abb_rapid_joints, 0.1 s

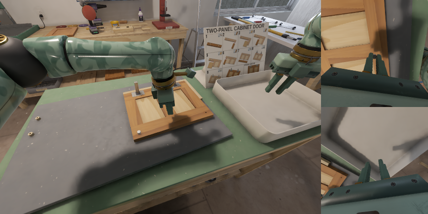R joints 122 62 -102 83 139 -119 81, 537 -426 143, 0 0 -100, -33 -95 0, 24. L joints 112 12 -98 91 128 -87 12, 489 -37 83, -1 -20 -98, -100 1 1, 11. Torso joints 243. Base. Head 0 47. Camera 188 0 418, 69 0 -73, 0 -100 0
T_ROB_R: MoveAbsJ [121.7,61.6,-101.8,83.4,138.8,-119.1,80.7], vmax, fine, tool0;
T_ROB_R: g_MoveTo 24.5;
T_ROB_L: MoveAbsJ [112.0,12.2,-97.7,91.3,128.0,-87.1,12.2], vmax, fine, tool0;
T_ROB_L: g_MoveTo 10.5;
Set_torso [243.5];
Set_base [0.0,0.0,0.0];
Set_head [0.0,46.6];

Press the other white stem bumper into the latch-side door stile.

T_ROB_L: MoveAbsJ [112.5,0.6,-98.6,80.0,127.2,-85.1,20.7], vmax, fine, tool0;
T_ROB_L: g_MoveTo 0.0;
